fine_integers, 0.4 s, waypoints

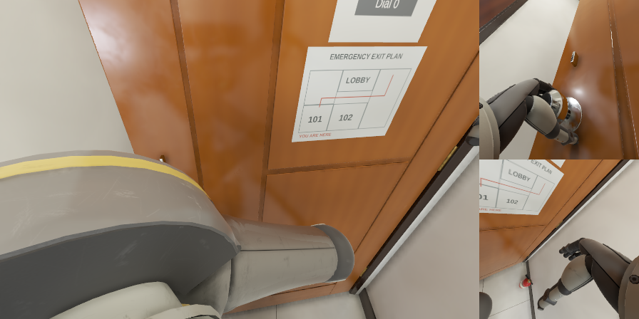R 475 75 1311, 0 0 -100, 100 0 0, 81, tips 13 -10 103, 18 89 104, 3 90 105, -11 90 102, -24 88 86. L 194 499 1002, 44 90 0, 60 -29 -74, 67, tips 12 4 104, 17 -76 105, 4 -74 105, -10 -74 103, -23 -76 91. Camera 144 74 1386, 47 69 -54, 83 -56 0
47469,7451,131079,-22220,-22193,-2,8060,1252,-1035,10329,1775,8898,10427,330,8962,10528,-1055,8989,10218,-2367,8784,8577,19410,49888,100189,-16313,-2284,-9207,6692,1230,435,10406,1726,-7598,10528,351,-7437,10507,-1033,-7387,10262,-2312,-7637,9099

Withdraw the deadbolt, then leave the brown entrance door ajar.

47463,7452,131108,-22221,-22196,-6,8060,1252,-1034,10329,1776,8898,10428,330,8961,10529,-1056,8989,10218,-2367,8783,8577,18501,49356,99433,-16320,-2286,-9212,6690,1256,164,10481,1723,-7898,10533,378,-7841,10506,-1031,-7894,10248,-2313,-7897,9005
